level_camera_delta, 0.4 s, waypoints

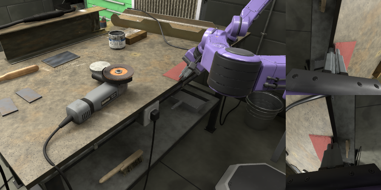R 302 466 944, -45 87 22, 65 49 -58, 3. L 177 468 806, -36 87 33, -65 -49 58, 3. Camera 1350, 1 58 82, 100 -1 0

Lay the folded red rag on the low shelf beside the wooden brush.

R522414451475499472497 L521413449474500472497
